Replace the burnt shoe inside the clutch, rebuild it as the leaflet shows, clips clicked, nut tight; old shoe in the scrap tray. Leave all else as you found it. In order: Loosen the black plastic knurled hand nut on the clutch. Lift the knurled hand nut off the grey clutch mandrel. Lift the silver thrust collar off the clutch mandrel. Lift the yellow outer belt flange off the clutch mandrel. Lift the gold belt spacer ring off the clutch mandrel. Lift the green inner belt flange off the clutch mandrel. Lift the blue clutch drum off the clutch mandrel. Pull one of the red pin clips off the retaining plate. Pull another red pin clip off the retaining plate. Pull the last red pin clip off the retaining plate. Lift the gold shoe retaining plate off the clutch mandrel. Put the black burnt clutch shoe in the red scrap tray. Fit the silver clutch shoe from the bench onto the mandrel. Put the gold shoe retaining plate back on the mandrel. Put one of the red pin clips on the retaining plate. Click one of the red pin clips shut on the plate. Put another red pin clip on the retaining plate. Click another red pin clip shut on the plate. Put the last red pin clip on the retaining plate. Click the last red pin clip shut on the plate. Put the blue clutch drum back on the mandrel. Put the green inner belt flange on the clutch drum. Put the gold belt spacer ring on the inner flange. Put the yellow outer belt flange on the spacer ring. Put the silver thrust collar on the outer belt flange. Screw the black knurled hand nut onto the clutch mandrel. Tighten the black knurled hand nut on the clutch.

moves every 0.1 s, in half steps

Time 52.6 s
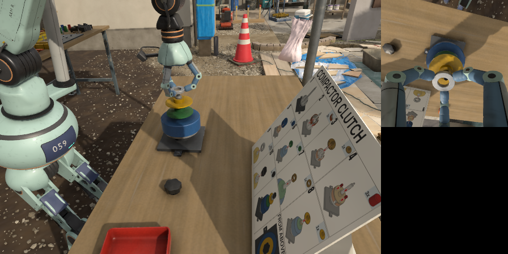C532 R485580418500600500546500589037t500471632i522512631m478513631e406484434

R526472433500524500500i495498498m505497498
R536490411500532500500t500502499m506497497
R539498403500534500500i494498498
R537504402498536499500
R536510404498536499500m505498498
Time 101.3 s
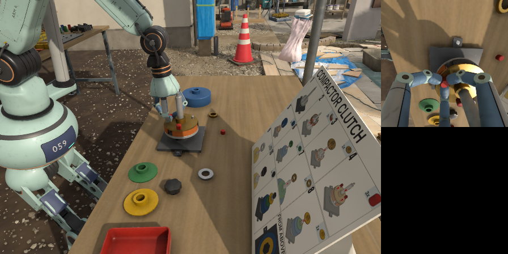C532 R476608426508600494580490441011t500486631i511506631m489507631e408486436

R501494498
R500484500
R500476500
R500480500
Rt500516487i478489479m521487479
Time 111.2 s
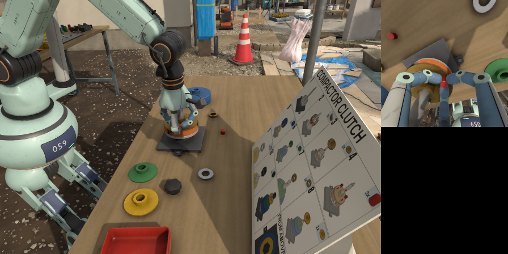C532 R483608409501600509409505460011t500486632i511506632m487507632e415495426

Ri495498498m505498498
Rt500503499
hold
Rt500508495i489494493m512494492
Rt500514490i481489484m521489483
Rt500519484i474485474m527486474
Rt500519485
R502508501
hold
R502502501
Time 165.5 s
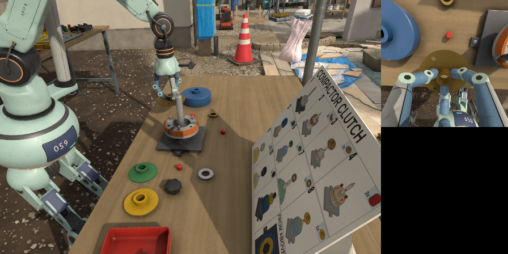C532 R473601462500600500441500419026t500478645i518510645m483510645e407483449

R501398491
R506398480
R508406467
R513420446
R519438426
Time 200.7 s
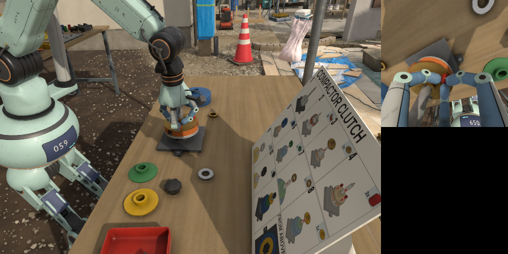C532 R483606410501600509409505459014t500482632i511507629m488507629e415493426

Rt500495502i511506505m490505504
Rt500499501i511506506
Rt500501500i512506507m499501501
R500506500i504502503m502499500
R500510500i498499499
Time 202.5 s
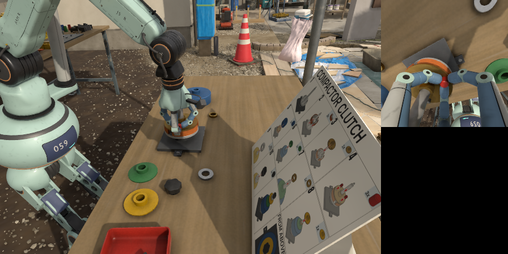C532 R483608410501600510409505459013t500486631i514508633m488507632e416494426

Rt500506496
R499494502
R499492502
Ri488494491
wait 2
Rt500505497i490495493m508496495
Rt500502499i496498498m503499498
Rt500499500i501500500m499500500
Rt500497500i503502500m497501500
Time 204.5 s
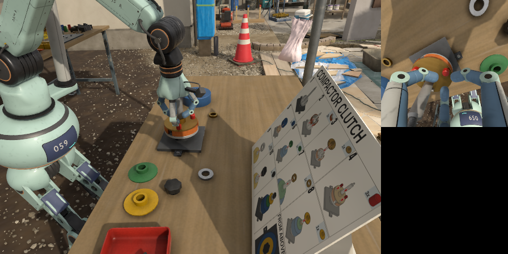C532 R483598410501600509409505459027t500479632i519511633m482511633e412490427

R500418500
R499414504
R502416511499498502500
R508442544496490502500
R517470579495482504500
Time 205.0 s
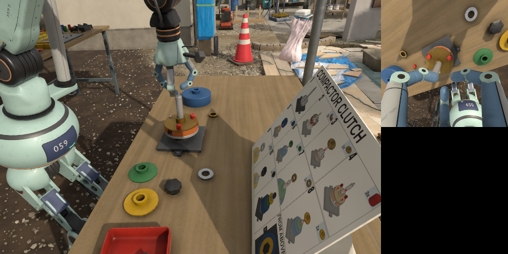C532 R484578412501600509409505458027t500479632i519511633m482511633e405484431

R520490598495478504500
R521498601495476504500
R520500603495476504500
R520502603493476503500
R520518598493476503500
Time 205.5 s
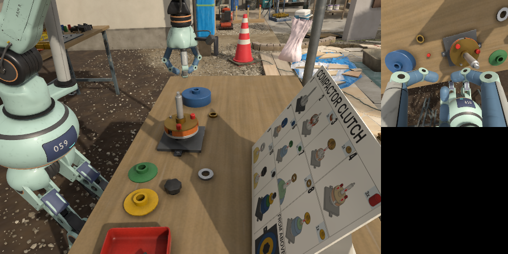C532 R489576441496600502422498438027t500479632i519511633m482511633e409485442

R518538587493476503500
R515564563494478501500
R508588542494480501500
R504600522496484502500
R503596509497486501500
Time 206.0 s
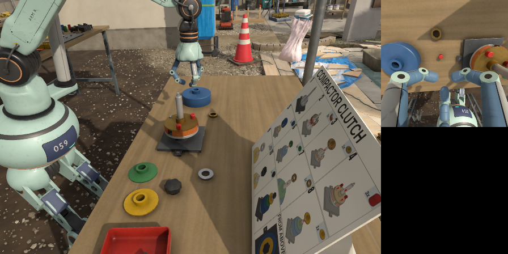C532 R492594456494600495436492424027t500479632i519511633m482511633e419493449

R501586506498488499500
R501568503498492499500
R500550500498494499500
R500532500
R500516500
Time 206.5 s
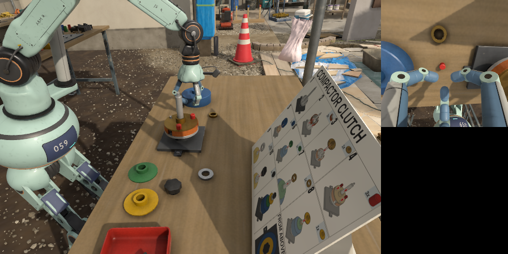C532 R492611457495600493441491419027t500479632i519511633m482511633e425500450

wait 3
R500500500
hold
hold
R500510500
R502522501
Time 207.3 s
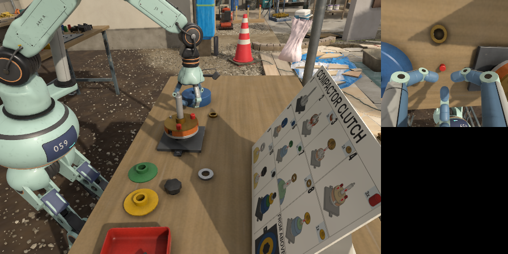C532 R492614457495600493441491419027t500479632i519511633m482511633e425500450

R502534501
R502542501
R503542499
R501536498
R500528500
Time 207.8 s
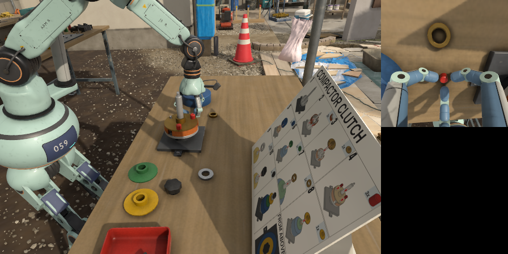C532 R493624457495600493441491419027t500479632i519511633m482511633e429506451

R500520500
R500510500
hold
hold
Rt500505501i496498500m504497500
hold
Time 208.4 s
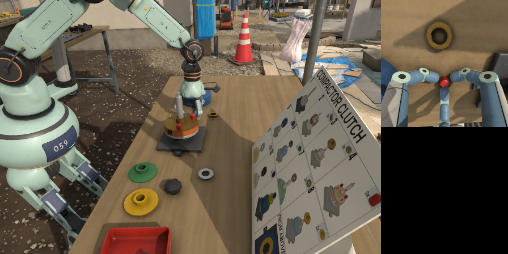C532 R493625457495600493441491419023t500482632i517510633m483510633e430507451

Ri496498500m504497500
Rt500503500i496497500m505498500
Rt500503500i496497500m504498500
Rt500503500i496498500
Rt500500499i498499498m502499498
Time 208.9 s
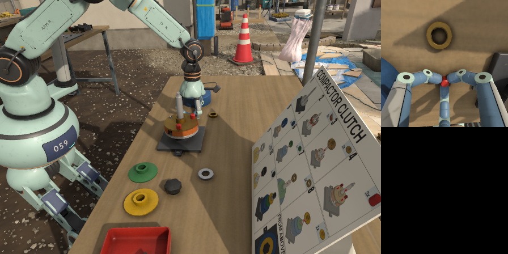C532 R493625457495600493441491419013t500486632i513507633m488507633e430507451

Rt500501498i496498496m504497496
R500494500
R500480500t500503499i496498498m505498498
R499460502500494500500
R499444502500484500500
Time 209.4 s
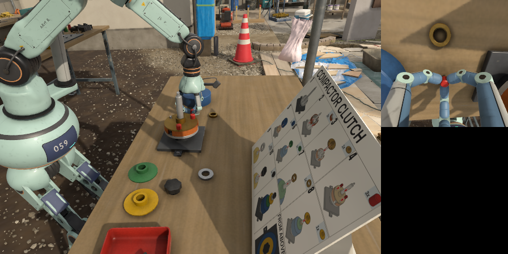C532 R493619457495600493444491417012t500486632i512507632m489507632e428504451

R500428500500476500500
R498416499499470502500
R498410499499464502500
R498410499499464502500
R498414496500464500500
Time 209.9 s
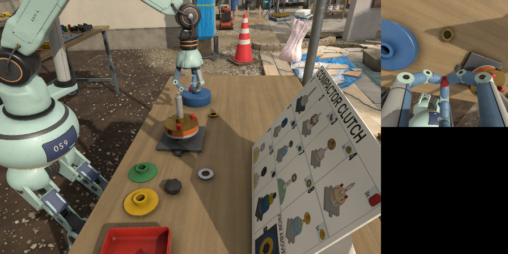C532 R493599457497600491469491406012t500486632i512507632m489507632e419494450

R495422494500464500500
R494428491499462502500
R493436486499462502500
R491448482500464500500
R487458477500464500500
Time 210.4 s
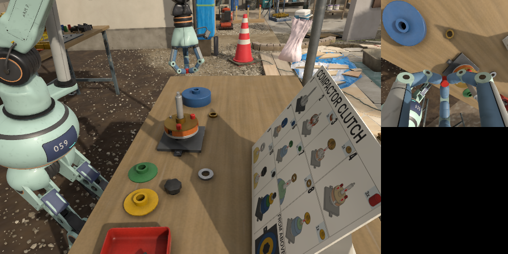C532 R491579453501600491506491401012t500486632i512507632m489507632e410486448

R483472472499464502500
R480484465499464502500
R478494461500464500500
R478498458500462500500
R478500458500462500500
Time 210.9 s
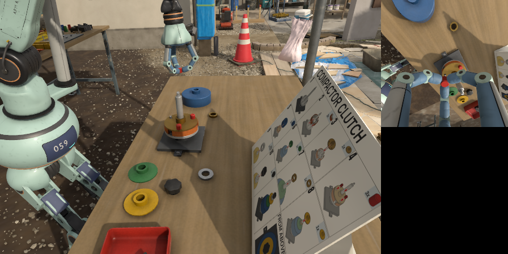C532 R485576443504600492541491409012t500486632i512507632m489507632e403481444

R478500458500464500500
R476500457499464502500
R478500458497462501500
R478502458498462499500
R478502458500464500500
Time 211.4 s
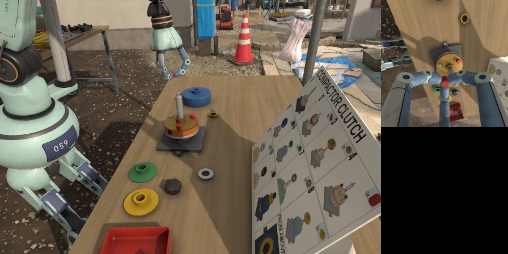C532 R479576432507600493569490428012t500486632i512507632m489507632e396477441

R478516461499468502500m504497497
R483538469499472502500
R489560480500482500500
R497578491500492500500
R499580497
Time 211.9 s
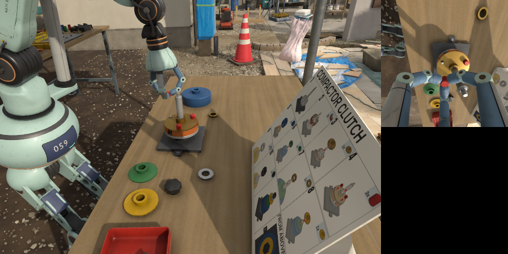C532 R476588426508600495581491442012t500486632i512507632m488506632e398478438

R502568501
R500552500
R500536500
R499520502
hold
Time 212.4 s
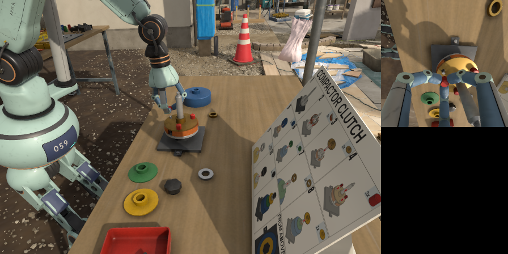C532 R476601426507600494581491442012t500486632i512507632m488506632e405482437

hold
hold
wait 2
R501510498
R501520498
R500524500
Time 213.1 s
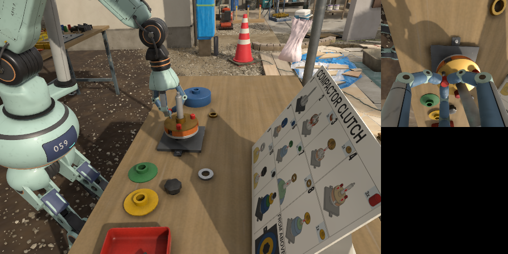C532 R476603426507600494581491442012t500486632i512507632m488506632e406483437

R502522501
R500520500
R500516500
R500508500
hold
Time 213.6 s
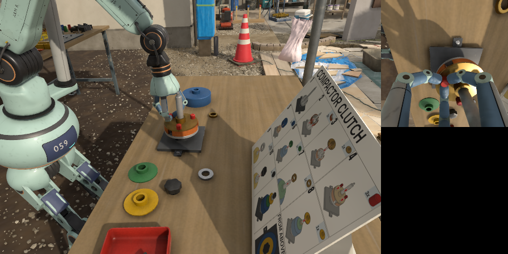C532 R476608426508600494581490442012t500486632i512507632m488506632e408485436

hold
Rt500501499i498499499m502499499
Rt500500499i499500500m501500500
Rt500498500i502501500m498501500
R500502500t500496500i504502500m496502500
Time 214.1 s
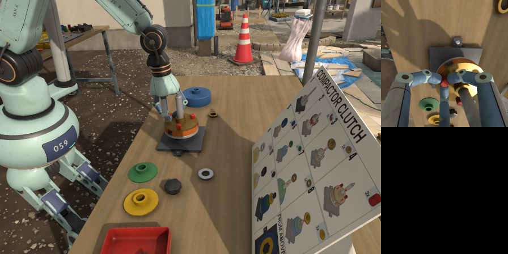C532 R476608426508600494581490442014t500484632i513507632m487507633e408485436

Rt500496500
Rm497502500
Ri501501500
Rt500499501i501501500
R500496500m499501500
R500488500
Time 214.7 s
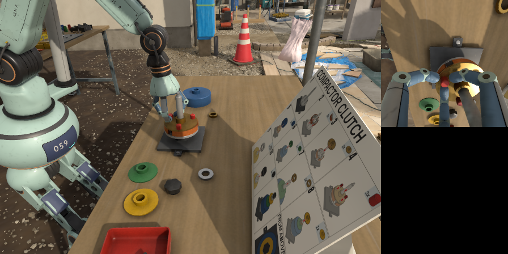C532 R476607426508600494581490442022t500480633i517509632m484509633e408485437

R500484500
R500484500
R501488498
hold
R500498500
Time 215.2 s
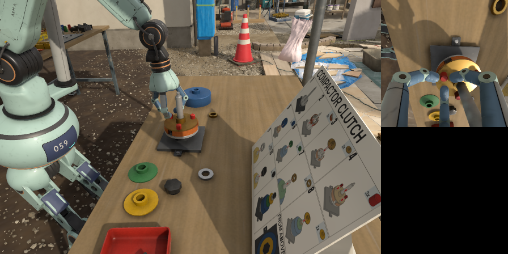C532 R476604426508600494581491442023t500480633i517509632m483510633e406484437

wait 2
Rt500506500i496498500m504498500
hold
Rt500505500i496498500m504498500
Rt500501500
Rt500502498i497498498m504498498
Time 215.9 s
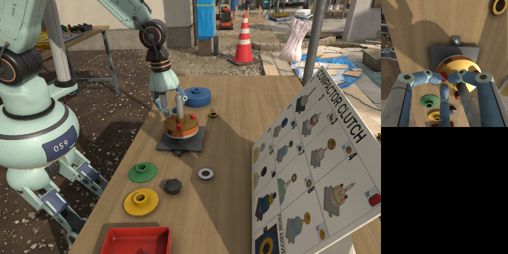C532 R476604426508600494581491442013t500486633i513507632m487508633e406484437

Rt500502500i497499500m503498500
Rt500503499i496498498m504498498
Rt500499501i501500501m499500501
R500504500t500500501i500500501m500500501
R500510500
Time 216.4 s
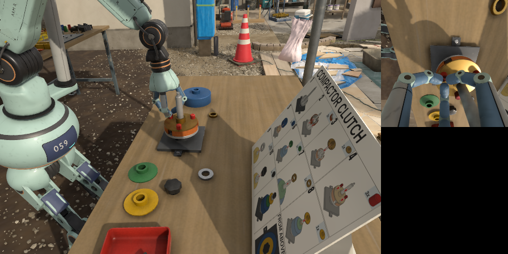C532 R476604426508600494581491442008t500488632i511506632m490506632e406484437

R500516500
R500520500
R501524498
R501528498t500498503
R503530499t500497503m501499500
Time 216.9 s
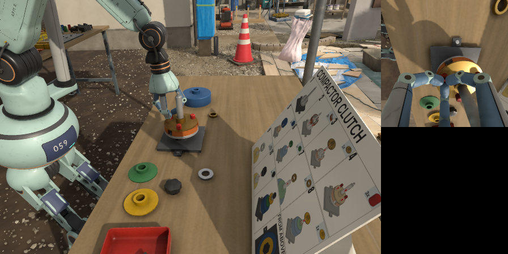C532 R476605426508600494581490442007t500490629i510506630m490506632e407484437

Rt500500501i497498499m505497497
R501526498i497498500
R501520498
R503514499
R503508499
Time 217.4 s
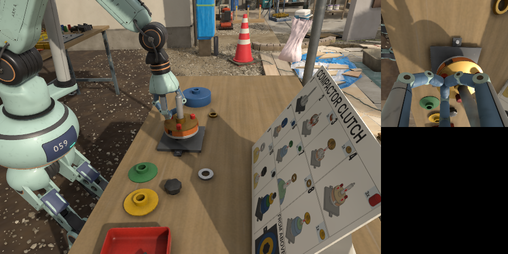C532 R476606426508600494581490442005t500489628i507504628m490507631e407484437

R503506499
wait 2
Rt500500502i501501501m503498498
Rt500496503i505503502m499500499
Rt500492503i509505503m494503500
Rt500491504i510506503m493504501
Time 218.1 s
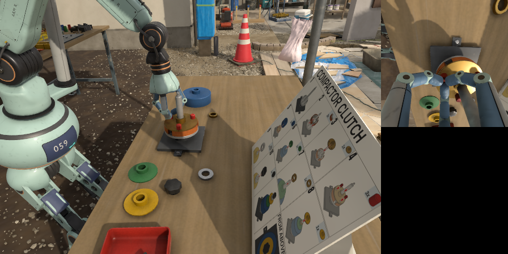C532 R476606426508600494581491442008t500488629i509505629m489507631e407484437

Rt500490505i510506504
Rt500490505i509505504
Rt500490506i503502501
Rt500490507i499500500
R500506500t500498502
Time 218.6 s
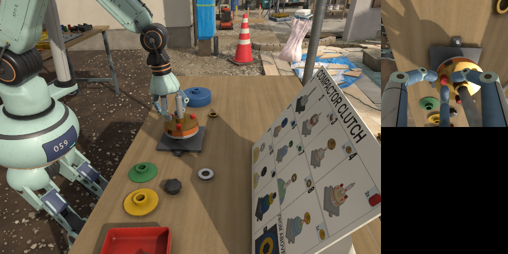C532 R476607426507600494581491442027t500476635i518511633m483510633e408485437

R500508500t500503499i499499500
R500510500
hold
hold
hold
Rt500505500i495497500m504497500
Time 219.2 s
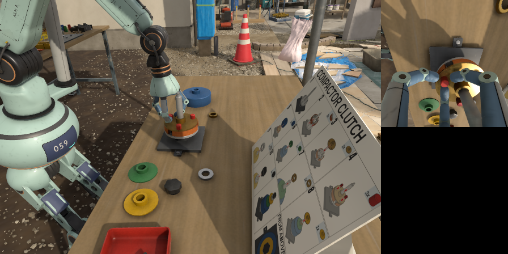C532 R476608426508600494581490442024t500480633i517510633m483510633e408485436

hold
Rt500505500i495497500m504497500
Rt500500499i499500499m501500499
Rt500503497i496498497m504498497
Rt500506495i492495493m508496494
Rt500509494i489494492m510494493
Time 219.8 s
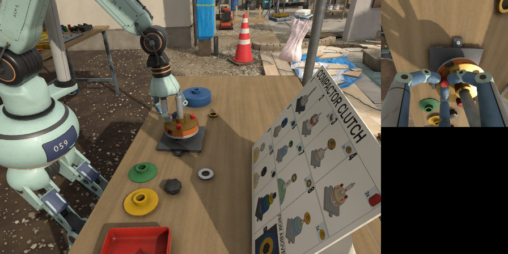C532 R476608426508600494581490442013t500483632i512507631m489507631e408485436

Ri490494493
Rt500508495i491495494m508495494
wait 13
Rm507494494
hold
hold
hold
Rm508495494
hold
Ri492495494
hold
hold
hold
hold
hold
hold
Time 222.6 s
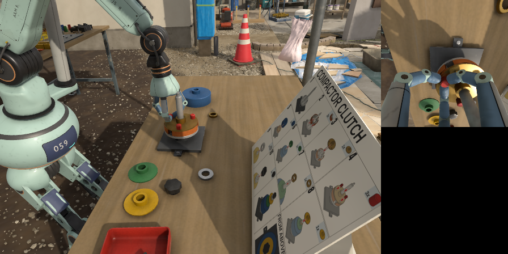C532 R476608426508600494581491442013t500484632i512506632m489506631e408485436

hold
Ri492495495
hold
hold
hold
hold
Rm508494494
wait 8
R500498500
R500494500
Rt500508494
R500494500i492495494
hold
hold
hold
Rm508494493
hold
hold
Rt500504497i496498497m504497497
Rt500499500i501500500m500501500
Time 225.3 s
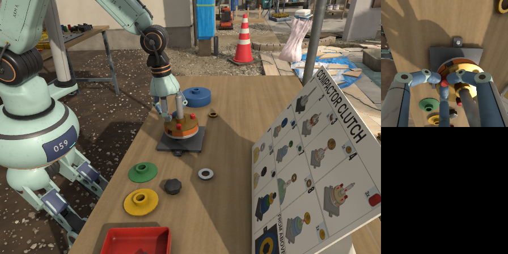C532 R476608426508600494581491442013t500484632i512506632m488506632e408485436

Rt500498500i502501500m498501500
Rt500494501i504502500m496502500
Rt500488501i511507500m489507500
Rt500486501i514509500m486509500
Ri511507500m488507501
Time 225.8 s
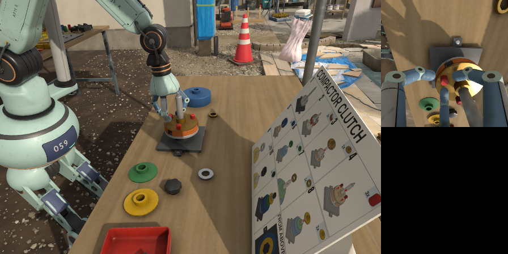C532 R476607426508600494581491442040t500470633i524513632m477513632e408485436

hold
Rt500499499i502502500
Rm499501500
R500492500
R500478500
R500456500
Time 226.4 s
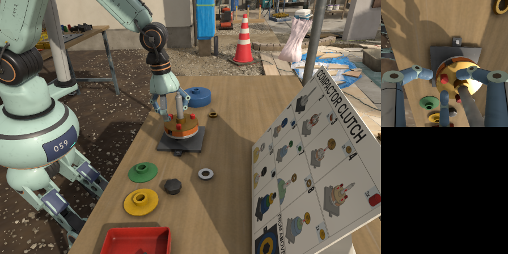C532 R476605426508600494581491442048t500468633i528516632m472516632e407484437

R500440500
R500424500
R500416500
R501414506500498500500
R504416515502496501500
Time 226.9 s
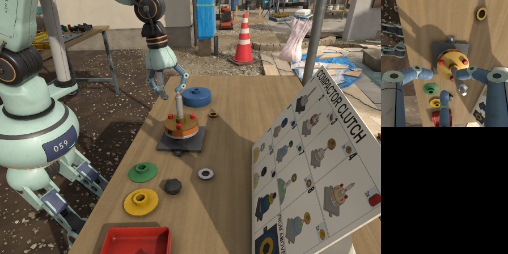C532 R476585426508600494581490442048t500468632i528516632m472516632e397477438

R512436542501490503500
R524470575501480503500
R531492596502474504500
R534498603502474504500
R534500603502474504500
